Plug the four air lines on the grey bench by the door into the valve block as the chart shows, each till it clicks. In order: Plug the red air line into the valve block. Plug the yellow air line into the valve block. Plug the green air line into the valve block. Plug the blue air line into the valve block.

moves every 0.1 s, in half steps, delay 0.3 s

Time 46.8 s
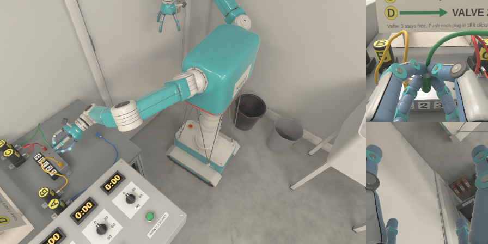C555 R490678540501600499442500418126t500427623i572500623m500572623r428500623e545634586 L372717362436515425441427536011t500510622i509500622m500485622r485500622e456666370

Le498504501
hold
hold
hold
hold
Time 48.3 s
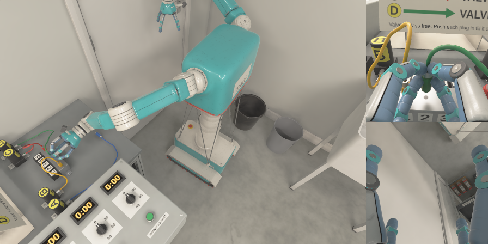C555 R490678540501600499442500418126t500427623i572500623m500572623r428500623e545635586 L370721359436513424442426535011t500510622i509500622m500485622r485500622e454668372

L502502499503500500500
L500506500504500499500
L500508500503500498500
L500508500
L502508499502500499500
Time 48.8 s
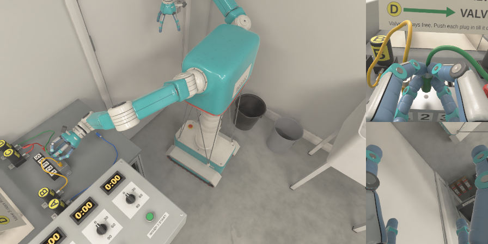C555 R490678540501600499442500418126t500427623i572500623m500572623r428500623e545635586 L370722359436515424442426534011t500510622i509500622m500485622r485500622e454668372

L502508499
L502508499
L502508499m500521488r523500487
L502510499t500484489i475500482m500524485r525500484
L502514499t500482488i473500480m500526483r528500482
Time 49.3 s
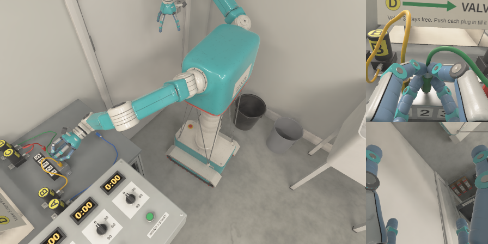C555 R490678540501600499442500418126t500427623i572500623m500572623r428500623e545635586 L370725359437516424441426534012t500510622i509500622m500485622r485500622e453669373

L500516500t500481487i471500478m500528481r530500480
L500518500
L500522500
L500524500
L500522500
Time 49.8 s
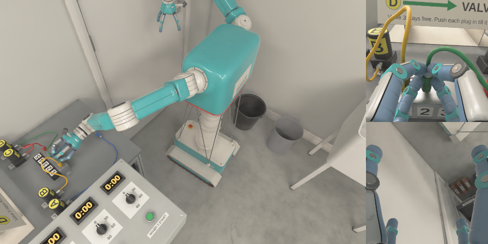C555 R491678541501600499442500418126t500427623i572500623m500572623r428500623e545635586 L370726359437515424442426534011t500510622i508500622m500485622r485500622e452670373

L500524500
hold
L499502498502500499500
hold
hold
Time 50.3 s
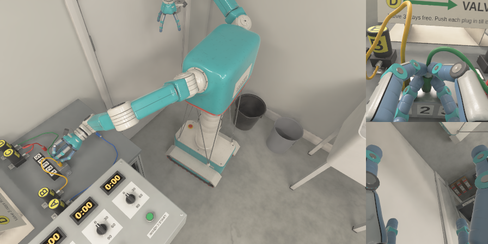C555 R491678541501600499442500418126t500427623i572500623m500572623r428500623e545635586 L370727359437514424443425534011t500510622i508500622m500486622r485500622e452671374

hold
hold
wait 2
L500498500502500496500
L500492500
hold
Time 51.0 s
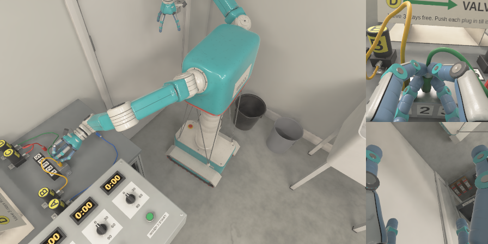C555 R490678540501600499442500418126t500427623i572500623m500572623r428500623e545635586 L370727359437515424442426534011t500510622i508500622m500485622r485500622e452671373

Lt500486492i479500486m500521488r523500487
Lt500485491i477500484m500523486r525500485
Lt500483489i474500481m500525483r527500482
Lt500482488i473500480m500526482r528500481
L502494499t500489492i481500487m500520488r522500487
L503494500t500501498i498500496m500506496r507500496
Lt500510501i511500501m500495501r496500501
Lt500511501i513500501m500494501r495500500
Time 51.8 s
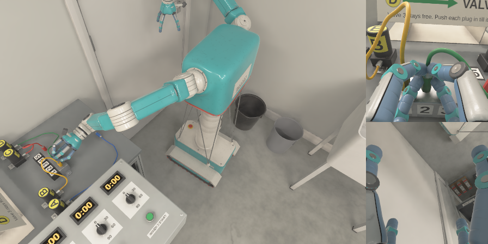C555 R490678540501600499442500418126t500427623i572500623m500572623r428500623e545635586 L370727359437517424441426533011t500510622i508500622m500485622r485500622e453670373

Lt500511502i514500502m500494501r495500500
Lt500505501i507500501r496500500
L504500502t500504500i505500500m500496500r495500500
L518498519t500502500r497500500
L533496538503498500500i502500500
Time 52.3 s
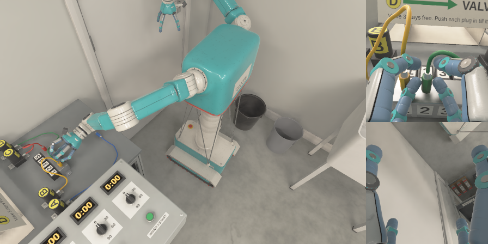C555 R490678540501600499442500418126t500427623i572500623m500572623r428500623e545635586 L370726359437516424441426533030t500522623i522500623m500479623r479500623e453670373

L541490549517488502500
L543486550534476504500
L539484546544468504500
L534486540548466503500
L532492534548464503500
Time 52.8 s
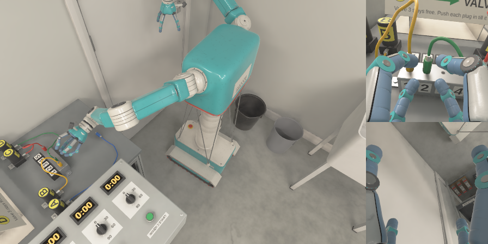C555 R490678540501600499442500418126t500427623i572500623m500572623r428500623e545635586 L379725369444526422440422518034t500524623i524500623m500476623r476500623e453667373

L530494528549464504500
L530494525549464504500
L530496525548464503500
L530498525548466503500
L529500523549466504500
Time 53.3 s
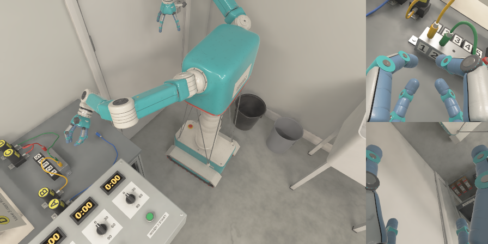C555 R490678540501600499442500418126t500427623i572500623m500572623r428500623e545635586 L388724378468560427446425462034t500524623i524500623m500476623r476500623e455663372

L529502523549464504500
L529506523548464503500
L529510523548466503500
L529510523549466504500
L530512522549466504500
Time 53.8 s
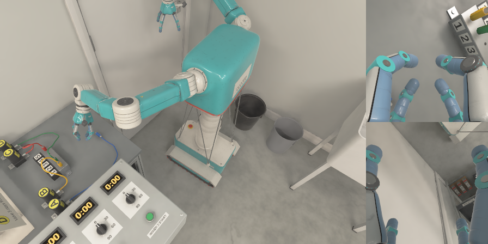C555 R490678540501600499442500418126t500427623i572500623m500572623r428500623e545635586 L396725386486588454469452418034t500524623i524500623m500476623r476500623e460659369

L530516522547466504500
L530532522544468504500
L529546520538472503500
L522542515527480502500
L516532510518488501500
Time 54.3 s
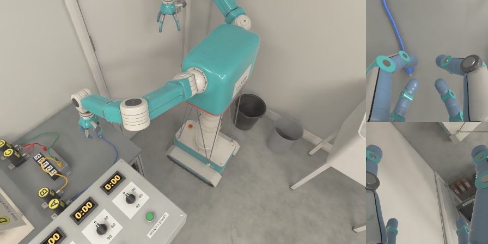C555 R490678540501600499442500418126t500427623i572500623m500572623r428500623e545635586 L404731393492599493500493400034t500524623i524500623m500476623r476500623e468654363

L509516505511494501500
L504504502
hold
hold
hold
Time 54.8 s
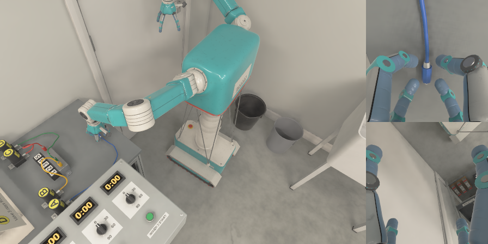C555 R490678540501600499442500418126t500427623i572500623m500572623r428500623e545635586 L408739397490599508511509401034t500524623i524500623m500476623r476500623e470653362

L500502500500502500500
L500506500
L502508499499502498500
L502508499
L502508499
L502508499
